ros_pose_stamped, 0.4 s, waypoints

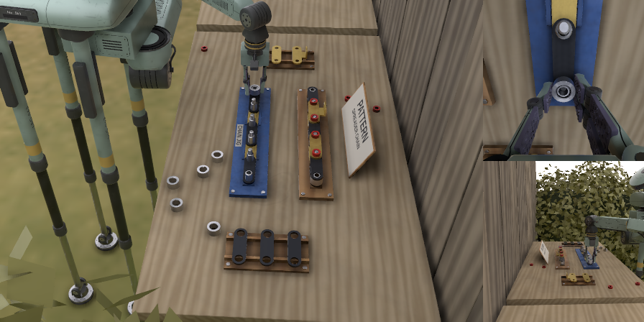R 502 150 50, 0 0 -100, -99 -15 0, 31. Base. Camera 777 -1319 1125, -16 71 -68, 98 21 -1
pose: {position: {x: 0.5017, y: 0.1504, z: 0.0495}, orientation: {x: -0.759, y: 0.651, z: -0.001, w: 0.001}}
gripper: {position: 0.0310}
base: {forward: 0.0000, left: 0.0000, turn_left: 0.000}

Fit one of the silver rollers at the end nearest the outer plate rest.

pose: {position: {x: 0.5018, y: 0.1503, z: 0.0443}, orientation: {x: -0.759, y: 0.651, z: -0.001, w: 0.001}}
gripper: {position: 0.0195}
base: {forward: 0.0000, left: -0.0001, turn_left: 0.000}
